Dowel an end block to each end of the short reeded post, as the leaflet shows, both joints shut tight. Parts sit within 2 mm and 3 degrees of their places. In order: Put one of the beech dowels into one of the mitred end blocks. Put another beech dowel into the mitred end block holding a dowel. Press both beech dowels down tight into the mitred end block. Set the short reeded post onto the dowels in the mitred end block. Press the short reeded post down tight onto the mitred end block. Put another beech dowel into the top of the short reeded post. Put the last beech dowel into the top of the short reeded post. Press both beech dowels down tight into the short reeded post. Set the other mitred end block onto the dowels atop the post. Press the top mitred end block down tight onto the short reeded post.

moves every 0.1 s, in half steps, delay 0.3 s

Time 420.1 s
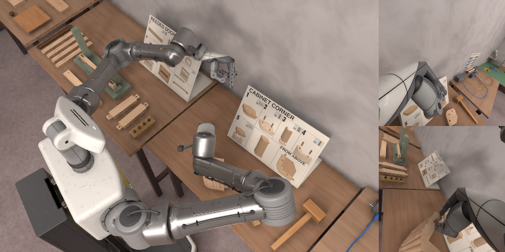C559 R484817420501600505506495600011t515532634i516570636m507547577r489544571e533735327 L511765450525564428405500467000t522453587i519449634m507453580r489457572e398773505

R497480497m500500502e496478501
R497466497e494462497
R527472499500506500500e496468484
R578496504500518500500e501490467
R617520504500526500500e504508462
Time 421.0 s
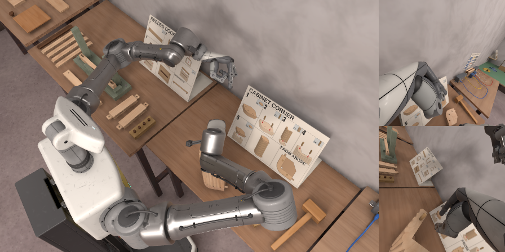C559 R498814421501600504516496599011t515532634i517570636m507547580r489544571e532730322 L511765450525564428405500467000t522453587i519449634m507453580r489457572e398773505

R534574404500536500500
R510580391500534500500
R500580390499534499500e491570426 Le504504499
R498580391497534500500e487562431 Le504504499
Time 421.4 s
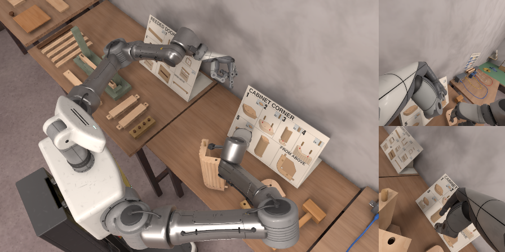C559 R519825413501600503540497591011t515532634i517570636m507547580r489544571e533738311 L511765450525564428405500467000t522453587i519449634m507453580r489457572e398773505

R498578391499534501500e481558428
R508578393499534501500e477554429
R524580397497536500500e477546438
R541580405497538500500e477544449
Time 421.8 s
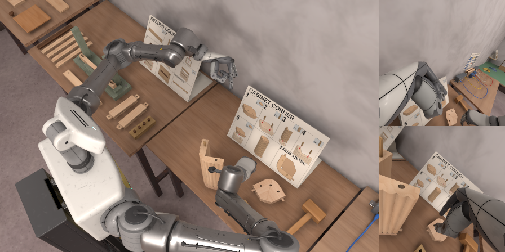C559 R521842391501600502561498579011t515532634i517570636m507547580r489544571e532753295 L511765449525564428405500467000t522453587i519449634m507453580r489457572e398773505

R555580411499540501500e479536456
R551574429499534501500
R534564455497522500500
R514554480499510499500
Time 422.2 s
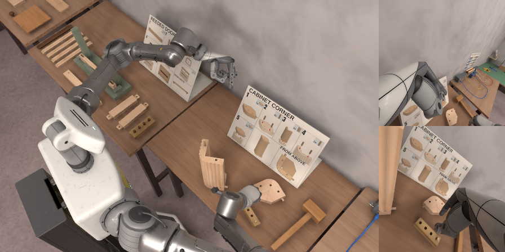C559 R525858370501600501580499560011t515532634i517570636m507547580r489544571e527763281 L511765449525564428405500467000t522453587i519449634m507453580r489457572e398773505

R503546494
R499532499
hold
hold
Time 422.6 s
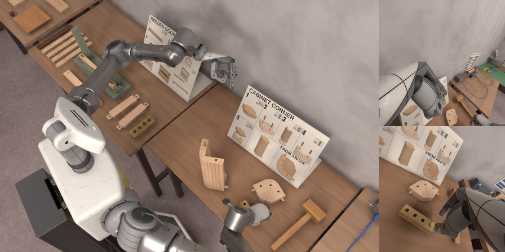C559 R533873359500600500589500546011t515532634i517570636m507547580r489544571e524770277 L512765449525564428405500467000t522453587i519449634m507453580r489457572e398773505

hold
R499498501
Re506496511
R496498504
hold
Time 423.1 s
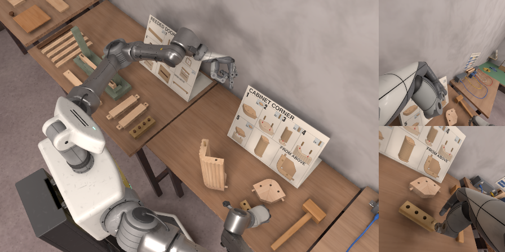C559 R533877359500600500589500546011t515532634i517570636m507547580r489544571e523773277 L511765449525564428405500467000t522453587i519449634m507453580r489457572e398773505

R496498501500502500500
hold
hold
R499514499
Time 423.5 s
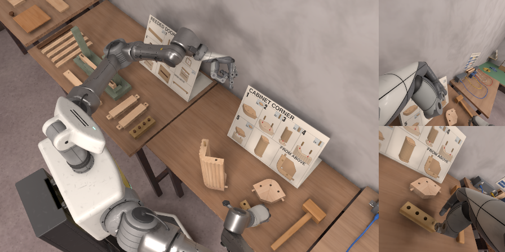C559 R533877360500600500589500546011t515532634i517570636m507547580r489544571e524773278 L512765450525564428405500467000t522453587i519449634m507453580r489457572e398773505

R499526496
R499528496
R499522499
R497518500
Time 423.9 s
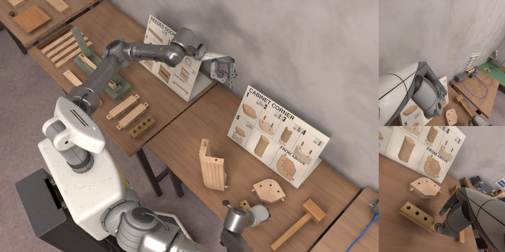C559 R533878359500600500589500545011t515532634i517570636m507547580r489544571e524774279 L511765449525564428405500467000t522453587i519449634m507453580r489457572e398773505

R497514500
hold
hold
hold
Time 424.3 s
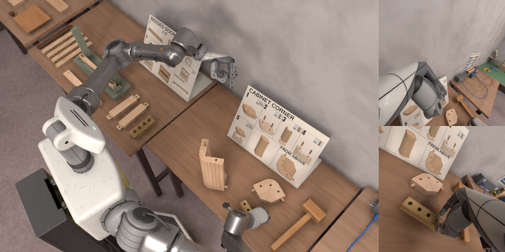C559 R533883359500600500589500545011t515532634i517570636m507547580r489544571e523778279 L512765449525564428405500467000t522453587i519449634m507453580r489457572e398773505

hold
hold
R499498499
R497498497
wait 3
R499498501
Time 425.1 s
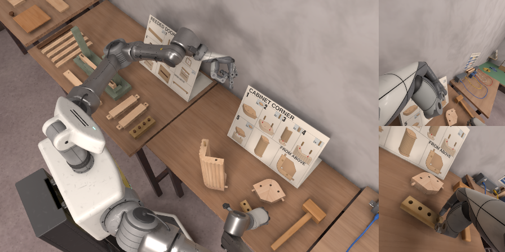C559 R533884359500600500589500545011t515532634i517570636m507547580r489544571e523779279 L511765450525564428405500467000t522453587i519449634m507453580r489457572e398773505

R500498503
hold
hold
hold
Rt500503500i500496500
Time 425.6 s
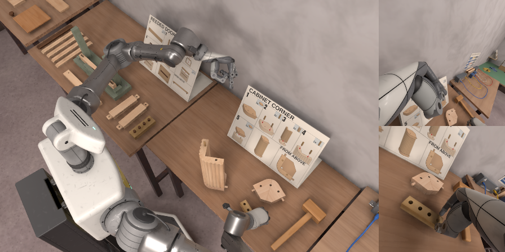C559 R533884359500600500589500545011t515532634i517570636m507547580r489544571e523779279 L511765450525564428405500467000t522453587i519449634m507453580r489457572e398773505

Rt500504500i500494500
hold
Rt501504500i501494500
Ri501494500
Rt501503500i501494500
Rt501503500i500500499
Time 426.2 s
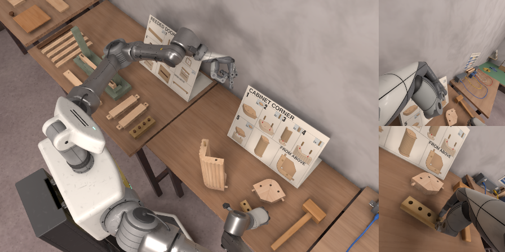C559 R533884359500600500589500545005t516535634i517565636m507547580r489544571e523779279 L511765450525564428405500467000t522453587i519449634m507453580r489457572e398773505

Rt500501500i500496499
Rt500503499i501493498m500500498r500500498
Rm500500497r500500497
Rt500505499m500500496r500500497
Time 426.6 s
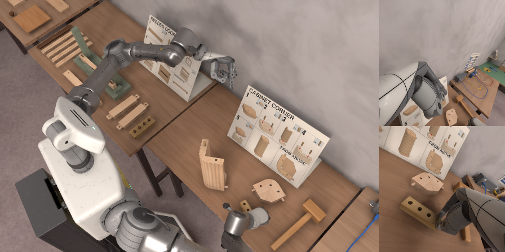C559 R533884359500600500589500545001t516537634i517561636m507547580r489544571e523779279 L511765450525564428405500467000t522453587i519449634m507453580r489457572e398773505

Ri501496499m500500497r500500497
Rm500500497r500501498
Rr500501498
hold
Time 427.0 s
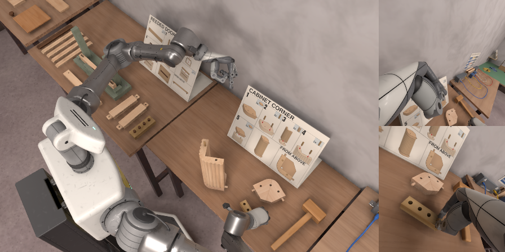C559 R533884359500600500589500545000t516537634i518559636m507547577r489544568e523779279 L511765450525564428405500467000t522453587i519449634m507453580r489457572e398773505

R500496500
R499486499
R497476500
R497468500e508474503
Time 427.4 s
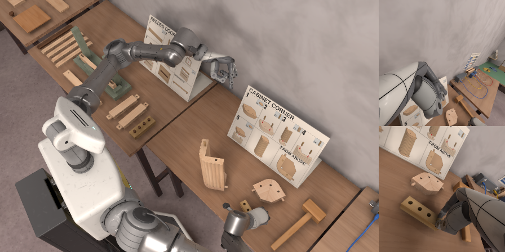C559 R533884359500600500589500545000t516538634i518560636m507547574r489545566e523779279 L511765450525564428405500467000t522453587i519449634m507453580r489457572e398773505

R500458500e508468500
R499448501e508460497
R492434520497486500500e510456501
R482416555497464500500e518442518
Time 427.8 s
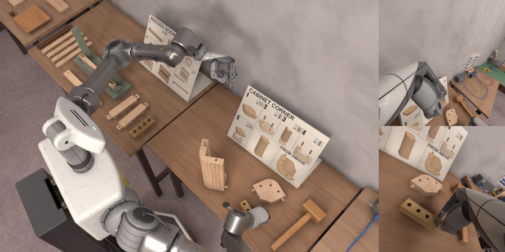C559 R533880359500600500589500545000t516538635i518560636m507547574r489545566e523776279 L512765449525564428405500467000t522453587i519449634m507453580r489457572e398773505

R476400583499448501500e524428535
R475394593497442503500
R475392591497444503500
R476390589499446501500
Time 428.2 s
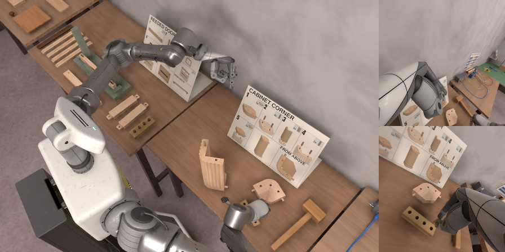C559 R532867364500600499584500555000t516538635i518560636m507547574r489545566e526766279 L511765449525564428405500467000t522453587i519449634m507453580r489457572e398773505

R479388586499446501500e514396562
R478386585499446501500
R476386583499448501500
R468388581497448503500
